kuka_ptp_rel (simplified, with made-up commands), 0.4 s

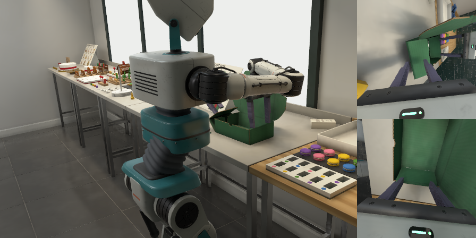R joints 83 11 -83 82 81 -100 -21, 474 -31 87, 0 -9 -100, 100 2 0, 89. L joints 92 66 -113 84 149 -64 -8, 468 253 91, 1 -78 -62, -3 -62 78, 50. Torso joints 352. Base. Camera -600 -1045 582, 51 81 -30, 83 -55 -6

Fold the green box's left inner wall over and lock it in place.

R: PTP_REL {A1 -0.08, A2 -0.04, A3 -0.07, A4 -0.09, A5 -0.07, A6 0.09, A7 -0.04}
R: GRIP(89.5)
L: PTP_REL {A1 -2.21, A2 -1.76, A3 2.58, A4 3.60, A5 -4.76, A6 4.56, A7 7.02}
SET_torso({t1 0.9})
